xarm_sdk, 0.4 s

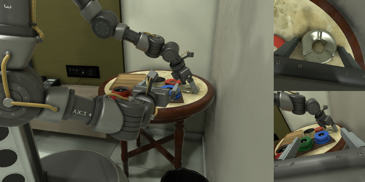R 395 -105 270, 72 69 0, 69 -72 0, 110. L 654 57 159, 49 -8 -87, -15 -99 0, 110. Base. Camera 56 -697 532, 36 85 -38, 91 -40 -4
right.set_servo_cartesian([394.9, -104.9, 269.5, -6.8, -89.9, -129.6])
right.set_gripper_position(850)
left.set_servo_cartesian([654.5, 57.2, 159.4, 179.9, -29.9, -8.8])
left.set_gripper_position(850)
base.move(0.0, 0.0, 0.0)

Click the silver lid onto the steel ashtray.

right.set_servo_cartesian([395.0, -105.0, 269.5, -2.6, -89.9, -133.8])
left.set_servo_cartesian([654.3, 57.0, 158.9, 179.9, -29.9, -8.7])
left.set_gripper_position(541)
base.move(0.1, 0.0, 0.0)
